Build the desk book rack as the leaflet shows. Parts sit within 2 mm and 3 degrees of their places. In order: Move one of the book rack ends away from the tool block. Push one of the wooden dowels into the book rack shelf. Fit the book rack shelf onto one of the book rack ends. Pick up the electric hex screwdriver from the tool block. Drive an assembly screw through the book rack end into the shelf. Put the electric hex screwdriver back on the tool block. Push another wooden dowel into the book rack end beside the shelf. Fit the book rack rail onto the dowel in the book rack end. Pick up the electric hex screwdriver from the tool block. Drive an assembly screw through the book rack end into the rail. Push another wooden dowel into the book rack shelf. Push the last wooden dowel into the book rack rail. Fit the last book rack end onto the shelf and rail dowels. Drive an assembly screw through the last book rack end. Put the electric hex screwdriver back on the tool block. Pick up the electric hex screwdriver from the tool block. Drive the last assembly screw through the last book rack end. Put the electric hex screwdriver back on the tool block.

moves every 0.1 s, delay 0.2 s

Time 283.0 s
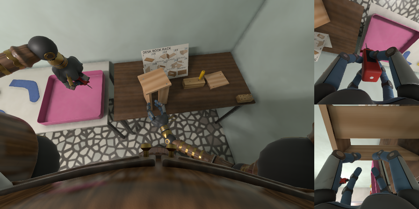C565 R489720351459500591436571471044t500467677i530500677m500531677r470500677e594668238 L387656362490597523465518408031t500525676i514488672m479475675r466513679e327575266

Rt500497501i505500502m500505502r495500502 Lt502471480
Ri505500502 Lt502471480
Rm500506503 Lt502471481i471507478
R502500499t500499501 L503498498t502471481
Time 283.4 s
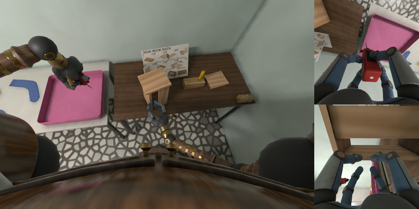C565 R489720351459500591436571471047t500466678i532500678m500532678r468500678e594668238 L387655362490597523465518408031t500525676i514488672m479475675r466513679e327575267

Lt502471481
Lt502471481
Lt502471481
Lt502471481
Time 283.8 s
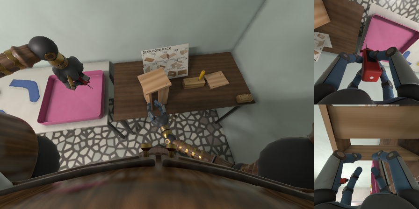C565 R489720351459500591436571471050t500465679i534500679m500535679r466500678e594668238 L387656362490597523465518408031t500525676i514488672m479475675r466513679e327575267

Lt502471481
R500499502 Lt502471481
R497499508 Lt502471481
R493499516 Lt502471481
R491499522 Lt502471481
R489500525 Lt502471481
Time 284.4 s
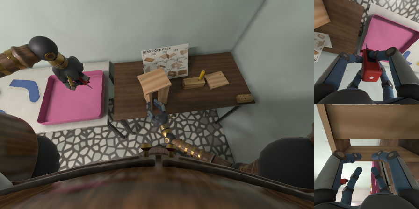C565 R487720355459500591436571471050t500465679i534500679m500535679r466500678e591669240 L387655362490597523465518408031t500525676i514488672m479475675r466513679e327575267

R488499526 Lt502471481
R488499526499500500500 Lt502471481
R489499525 Lt502471481
R490499525 Lt502471481i472508479
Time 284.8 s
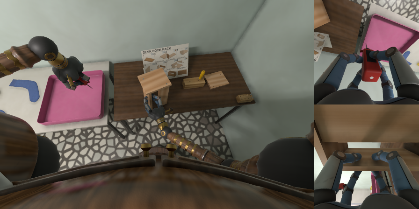C565 R482720367459500591436571471050t500465679i534500679m500535679r466500678e582672244 L387656361490597523465518408031t500525676i514488672m479475675r466513679e328575266

R490500526 Lt502471481
R490500522 Lt502471481
R493499516 Lt502471481m513542470
R497499509 Lt502471481
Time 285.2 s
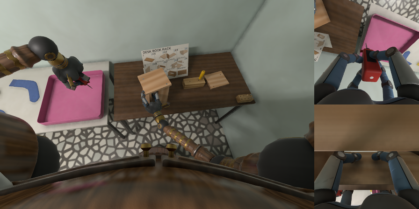C565 R476721379459500591436571471050t500465679i534500679m500535679r466500678e571674248 L387656361490597523465518408031t500526676i514488672m479475675r466513679e328575266

Lt502471481
R501499499 Lt502471480r554494461
Rt500503500i497500500m500496500r502500500 Lt502471480
Rt500505500i496500500m500495500r504500500 Lt502471481
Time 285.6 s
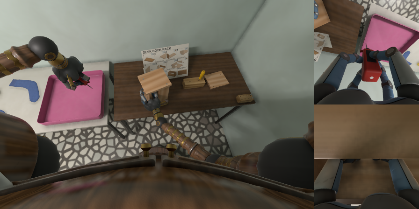C565 R475721381459500591436571470050t500465679i534500679m500535679r466500678e569674249 L387655361490597523465518408031t500525676i514488672m479475675r466513679e328575266

Rt500505500i496500500m500495500 L501498499t502471481
Rt500505500i496500500m500494500r504500500 Lt502471481
Rt500505500i496500500m500494500r504500500 Lt502471480
Rt500505500i495500500m500494500r504500500 Lt502471480
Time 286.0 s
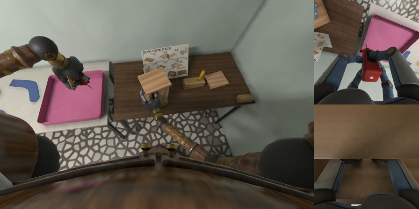C565 R475721381459500591436571470038t500471679i530500679m500529679r469500678e568674249 L387655361490597523465518408031t500525676i514488672m479475675r466513679e328575266

Rt500505500i495500500m500494500r504500500 Lt502471480
Rt500501499i495500500m500494499r504500500 Lt502471480
Rt500500499i495500500m500499499r504500500 Lt502471481
Ri500500499r505500500 Lt502471481
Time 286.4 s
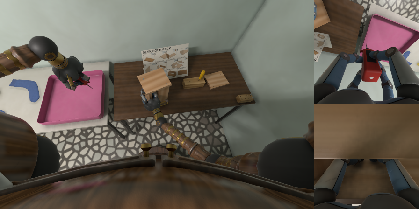C565 R475721381459500591436571470029t500475679i525500679m499524680r474500679e568674249 L387655361490597523465518408031t500525676i514488672m479475675r466513679e328575266

Rt500507497i490500495m501488494r509500496 Lt502471481
Rt500520489i472501483m501469482r526500484 Lt502471481
Rt500530481i458501470m501457469r540499470 Lt502471480i472508480
Rt500531479i459504468m504457467r539496469 Lt502470480
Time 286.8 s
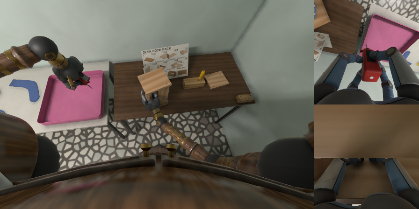C565 R475720381459500591436571470023t500477678i520497677m497519678r480503677e568674249 L387655361490597523465518408031t500525676i514488672m479475675r466513679e328575266

Ri466509473m509461469r536492472 Lt502470481
Ri469512476r536490472 Lt502471481
Ri469513476m510461468 Lt502471480
Rr536489472 Lt502470480
Ri469514476m511461468r536488471 Lt502470480
R502498498t499529479i469515476r536487471 Lt503470480
R502491498t499529479i470516476r536486471 Lt503470480
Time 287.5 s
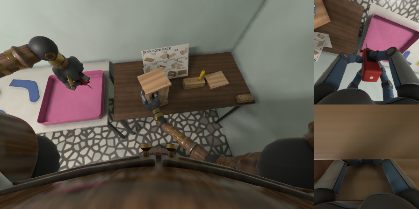C565 R475720381458500591435570470017t500480677i513493674m494516676r482505675e568674249 L387655361490597523465518408031t500525676i514488672m479475675r466513679e328575266

R502483499 Lt503470480r554493460
R502473500499500502500t499528480i469517476m512460468r536484471 Lt503470480i473509480
R503469500496500505500t499527481i469517476m513459467r536482471 Lt503470480
R505469500492500510500t499526481m514458466r536481470 Lt503470480
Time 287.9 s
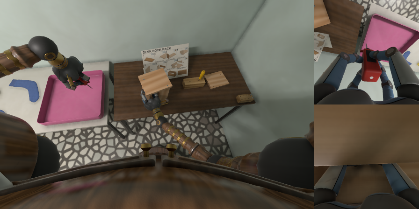C565 R476715381459501591434569469017t500482675i513495674m493518677r482507675e571673247 L387655361490597523465518408031t500525676i514488672m479475676r466513679e328575266

R506472501488501514500t499526482i470516475m516458465r537480470 Lt503470480
R506479502486501516500t498526482i470517475 Lt503470480
R507488502485502516500t498526482i470518475m517458465r537479470 Lt503470480
R507492502485502516500t498526482r537478470 Lt503470480
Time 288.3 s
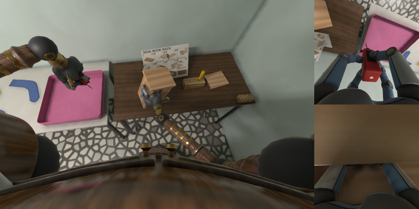C565 R478704382459508591421547460017t500482675i513496674m492518677r482507675e574673242 L387655361490597523465518408031t500525676i514488672m479475676r466513679e328575266

R507493502485503517500t498526482i470519475m518458465r537477470e503500501 Lt503470480
R508494502485504518500t498527482i470520475e505499505 Lt503470480
R508496501484504518500t498527481i469521474m519458464r537476469e505499505 Lt503470480
R509496501485505518500t498527481i469522474r536475469e504499504 Lt503470480r555494460
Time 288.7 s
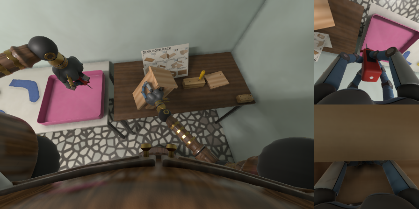C565 R481703384459517590411512457017t500481675i513496674m492518677r482506675e576673241 L387655361490597523465518408031t500525676i514488672m479475676r466513679e328575266

R508496501485505519500t497527481m519458464r536474469e503500504 Lt503470480
R508497501485506519500t497527481i469524474m519458464e502500504 Lt503470480
R508497501486507519500t497527481i468525473m519458464e501500503 Lt503470480
R509497501487507520500t497528481m520458464e500500501 Lt503470480
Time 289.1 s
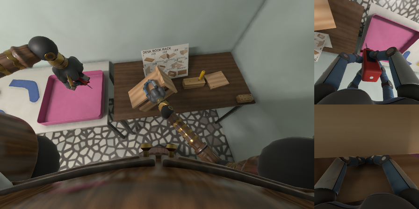C565 R484702385459525588410474466017t500481676i514495675m494517677r483507675e577673242 L387655361490597523465518408031t500526676i514488672m479475676r466513679e327575266

R509497501487507521500t497528480i468526472e498500500 Lt503470480
R509497501488507521500t497528480r535473470e498500500 Lt503470480
R508497501488507521500t497529480i466528471r534473471e497500500 Lt503470480
R508497501489508522500t497529480i465530470m516460465r532472472e496501499 Lt503470480
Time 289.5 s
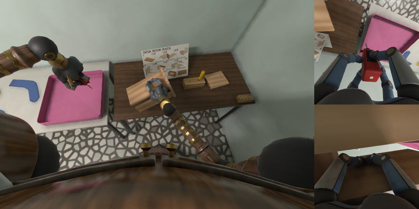C565 R487702387460528587422440483016t500480676i515491675m498516676r485508674e577673241 L387655361490597523465518408031t500526676i514488672m479475676r466513679e328575266

R508496501489508522500t497528480 Lt503470480
R508497501490507522500t497529479m513460466 Lt503470480
R508497501491507523500t497529479i465531469r530471473 Lt503470480
R509498501491507524500t497529479 Lt503470480
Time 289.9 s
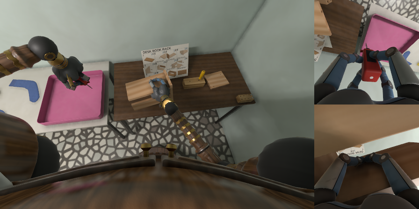C565 R491702388460528587447415502016t500481676i516489675m501516676r486508673e576673239 L387655361490597523465518408031t500526676i514488672m479475676r466513679e328575266

R509498501491507524500t497529479 Lt503470480
R508498501492506524500t497529479 Lt503470480i473509481m513542471
R508498501493505524500t497529479i465531469r530471474 Lt503470480
R508498501493505525500t497529479m512461466 Lt503470480
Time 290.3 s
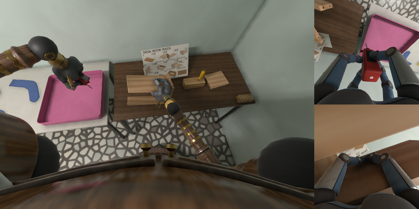C565 R494702390459522588482403516015t500481676i515488675m501515676r487508673e573673236 L387655361490597523465518408031t500526676i514488672m479475676r466513679e328575266

R508499501493505525500t498529479 Lt503470480
R508503501494504525500t498529479m511461466 Lt503470480
R508511501494503526500t498529479 Lt503470480r555494459
R508517501494503526500t498528479m510461466 Lt503470480
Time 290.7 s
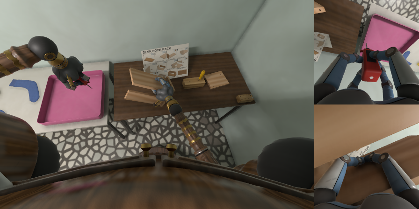C565 R497703392458514590521405524014t500481675i515488674m502515676r487509673e570673235 L387655361490597523465518408031t500526676i515488672m479475676r466513679e328575266

R508520501494502526500t498528479 Lt503470480
R508521501493501526500t498528480i466533471 Lt503470480
R507521501492501526500t498528480m509461466 Lt503470480
R508521502491501525500t498528480e491501514 Lt503470480
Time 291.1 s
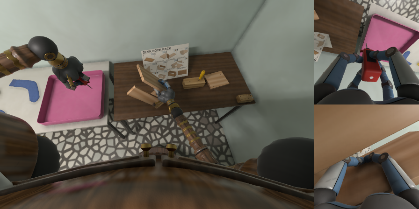C565 R501714393457503590560426530013t500482675i514487673m503515676r488510673e570674239 L387655361490597523465518408031t500526676i515488672m479475676r466513679e328575266

R507522502490501523500t498528480m508461466e489501513 Lt503470480
R506520501491501516500t498528480e491502511 Lt503470480
R502518499494500508500t498528480i467533472e492502509 Lt503470480
R502511499496500504500t498528480e494501508 Lt503470480
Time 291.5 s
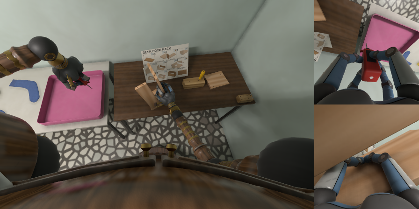C565 R503724394458500591577447536013t500482675i514487673m502515676r487510673e567674244 L387656361490597523465518408031t500526676i515488672m479475676r466513679e328575266

R501502498497500503500t498528479m507460465e497501504 Lt503470480
Rt498528479 Lt503470480
R501497499497500502500t498528479 Lt503470480
Rt499528479 Lt503470480
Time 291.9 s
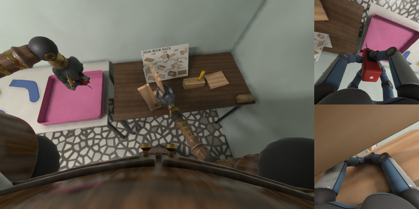C565 R503727394458500591579450537013t500482675i514487673m502515676r487510673e565674246 L387656361490597523465518408031t500526676i515488672m479475676r466513679e328575266

Rt499528479m506460465 Lt503470480
R501496498t499528479 Lt503470480i474510481
Rt499528479 Lt503470480
Rt499528479 Lt503470480
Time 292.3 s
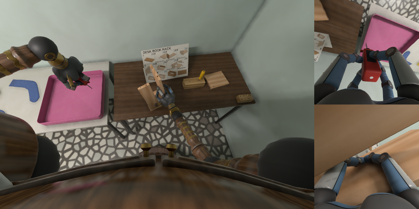C565 R503727394458501591579451537013t500482675i514487673m502515676r487510673e565674246 L387656361490597523465518408031t500526676i515489672m479475676r466513679e328575266

Lt503470480
Lt503470480
R501502499499500504500t499529479m505460465 Lt503470480
R501508500500500509500 Lt503470480
R501513501500500514500 Lt503470479
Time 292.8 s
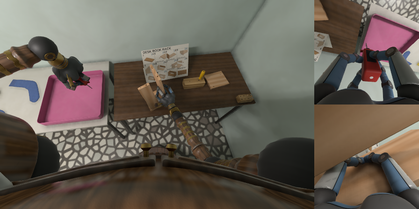C565 R503728394458500591579452537013t500482675i514487673m502515676r487510673e565674246 L387656361490597523465518408031t500526676i515489672m479475676r466513679e327575266

R500516501501500516500 Lt503470479
R500516501500500513500t499529478m504460464 Lt503470479
R500513500499499509500 Lt503470479
R501510500 Lt503470479
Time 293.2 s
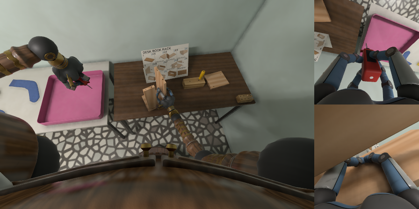C565 R503736394458488590587468536013t500482675i513487673m502515676r487510673e553674255 L387656361490597523465518408031t500526676i515489672m479475676r466513679e328575266

R501508500498500502500 Lt503470479
R501507500t499528479m503459464 L502497498t503470479r555494458
R501507500 Lt503470479
R500504500 Lt503470479
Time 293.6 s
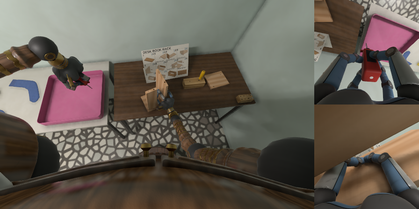C565 R503740394458486590588469537013t500482675i513487673m502515676r487510673e547672262 L388656361490597523465518408031t500526676i515489672m479475676r466513679e328575266

R500501500498500502500 Lt503470479
Lt503470479
Lt503470479
Lt503470479
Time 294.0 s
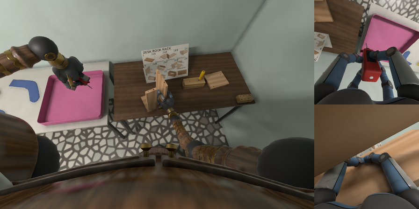C565 R503742395458487590588469537013t500482675i514487673m502515676r487510673e546672265 L387656361490597523465518408031t500526676i515489672m479475676r466513679e328575266

Rm502459464 Lt503470479
Lt503470479
Lt503470479
Rm501459464 Lt503470479
Lt503470479m512541471
R501497499498500500500 Lt503470480i474510482
Lt503470480
Rt500529478i468533473m500459463 Lt503470480
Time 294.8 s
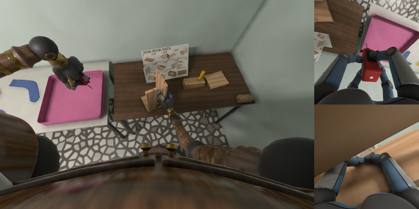C565 R503742395458487590588469537013t500482675i513487673m502515676r487510673e547672263 L388656361490597523465518408031t500526676i515489672m479475676r466513679e328575267

R501497499499500502500 Lt503470480
Lt504470480
R501496499498500500500 Lt504470480
Lt504470480
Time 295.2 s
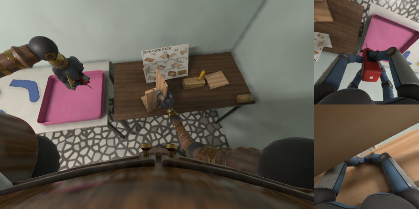C565 R503741394458488590588469537013t500482675i513487673m501515676r487510673e547672262 L387656361490597523465518408031t500526676i515489672m479475676r466513679e328575266

Lt504470480m512541472
R500497499i469533473 Lt504470480
Rt500528478i470534473r529469474 Lt504470480
R501496499498500500500i470534474r528469475 Lt504470480
Lt504470480
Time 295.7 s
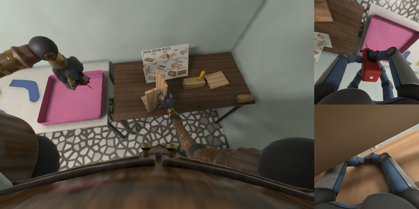C565 R503741394458489590587468537013t500482675i513487673m501515675r487510673e548673261 L387655361490597523465518408031t500526676i515489672m479475676r466513679e328575266

Ri471535475 Lt504470480
Rt500527478i472535475 Lt504470480
Rm501460463 Lt504470480
R500501499501500501500t500518487i479524484m501472478r521480483 Lt504470480
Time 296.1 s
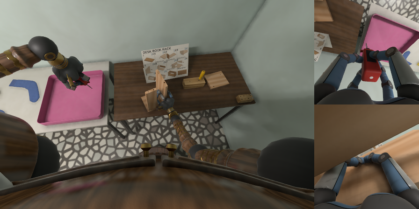C565 R503741394458490590587467537013t500482674i513487672m501515675r487510673e549673260 L387655361490597523465518408031t500526676i515489672m479475676r466513679e328575266

R501503500503500500500t500503497i499506498m502494496r503495497 Lt504470480
R501502501502500497500t500497500i505503501m502502501r497499500 Lt504470480
R501501499501501493500t500497500i505503501m502502500r497498500 Lt504470480
R501500498501501489500t500497500i505503501m502503500r496498501 Lt504470480
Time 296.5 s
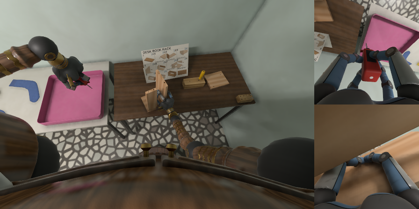C565 R503742395457487590586464536017t500480674i516486672m501516676r485510672e546672264 L387656361490597523465518408031t500526676i515489672m479475676r466513679e328575266

R502500498501501488500t500498500m501502500 Lt504470480
R502499498501501487500t500492502i510505503m500510501r489497503 Lt504470480
R501498497502501486500t500483504i519506505m499520502r482494505 Lt504470480
R501497497502501485500t500486503i521507505r483494504 Lt504470480
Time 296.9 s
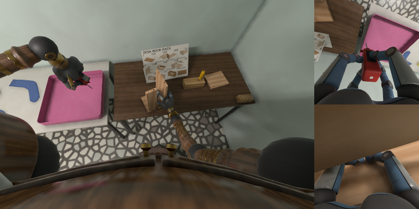C565 R503742395457493590579448533027t500475675i522489674m502521676r480508674e550673259 L387656361490597523465518408031t500526676i515489672m479475676r466513679e328575266

R501498498502501484500t500493502i511508503m499510502r489495503 Lt504470479
R500498498502501486500i503506501r495497501 Lt504470479
R501498498501500493500i499503501r498498501 Lt504470480
R503499496 Lt504470480
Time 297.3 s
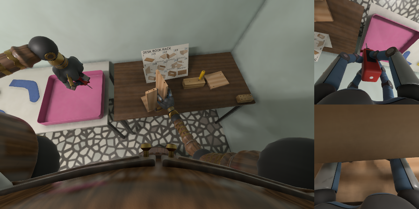C565 R503741394457500590565430530057t500461678i540499678m501538679r463501678e555674254 L387656361490597523465518408031t500526676i515489672m479475676r466513679e328575266

R506499489500500500500 Lt504470480
R509498480 Lt504470479
R514499470t500501500i499500500m499500500 Lt504470480
R519499462 Lt504470480
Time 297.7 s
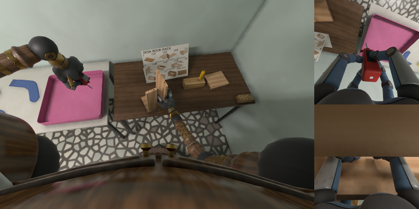C565 R505741390457501590564429531057t500461678i539500679m501538679r462500679e561674249 L387656361490597523465518408031t500526676i515489672m479475676r466513679e328575266

R521499459 Lt504470480
R520498459 Lt504470480
R519494460499500499500 Lt504470480
R518490463496500497500 Lt504470480
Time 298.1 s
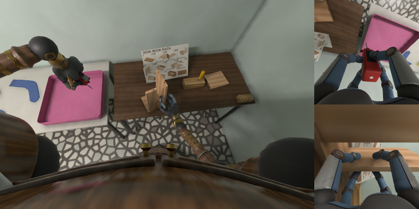C565 R513741373457501591564429531056t500462678i538500679m500538679r462500679e576673237 L387655361490597523465518408031t500526676i515489672m479475676r466513679e327575267

R514483470491500496500 Lt504470479
R511476476488500495500 Lt504470479
R509475480488499494500 Lt504470479
R507479484489499495500 Lt504470479
